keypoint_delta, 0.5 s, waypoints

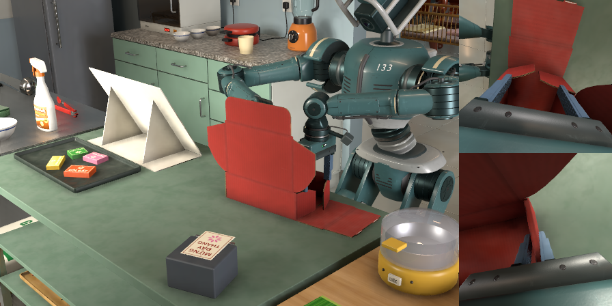R 10 736 1725, -29 90 -33, -75 0 66, 16. L 207 690 1582, -1 100 0, -70 -1 -72, 93. Base. Camera 777, -1 36 93, 100 3 0

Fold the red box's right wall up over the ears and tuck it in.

R500505499495502506505502498 L498516498501503502508498507 B500500500
